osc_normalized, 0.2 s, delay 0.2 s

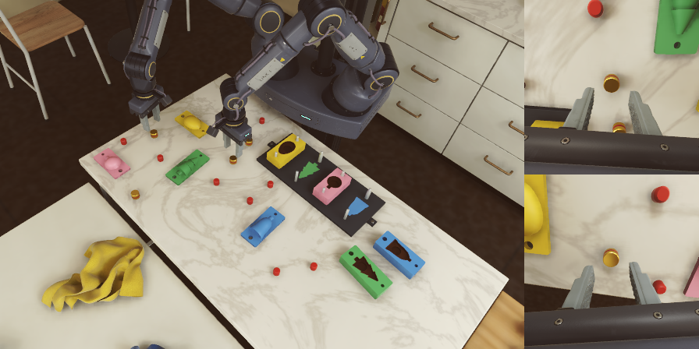R 494 -329 926, 0 0 -100, 100 9 0, 42. L 425 -55 926, 1 0 -100, -17 -98 0, 42. Base. Camera 1134 477 1956, -52 -31 -79, -57 82 5

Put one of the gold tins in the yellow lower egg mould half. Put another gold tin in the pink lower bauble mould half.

[-0.006, -0.003, -0.088, 0.000, 0.000, 0.000, 0.24, 0.000, 0.000, -0.089, -0.002, 0.013, 0.000, 0.24, 0.000, 0.000, 0.000]
